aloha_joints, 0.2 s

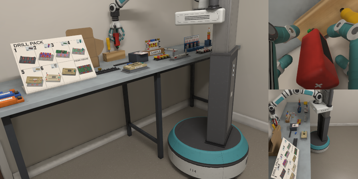R joints -4 62 58 -4 56 27, 780 36 997, 7 -5 -100, 93 -35 9, 82, tips 0 -47 146, 45 -14 146, 29 40 147, -30 40 147, -45 -14 146. Torso joints 815. Base. Camera -376 1472 1183, 54 -77 -34, -83 -55 -8
[-0.068, 1.076, 1.010, -0.065, 0.984, 0.463, 0.52, 0.000, -0.047, 0.146, 0.045, -0.014, 0.146, 0.029, 0.040, 0.147, -0.030, 0.040, 0.147, -0.045, -0.014, 0.146, 0.815, 0.000, 0.000, 0.000]

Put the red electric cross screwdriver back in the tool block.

[-0.067, 1.029, 1.016, -0.063, 1.026, 0.459, 0.50, 0.000, -0.047, 0.146, 0.045, -0.014, 0.146, 0.028, 0.039, 0.147, -0.028, 0.038, 0.147, -0.045, -0.014, 0.146, 0.815, 0.000, 0.000, 0.000]
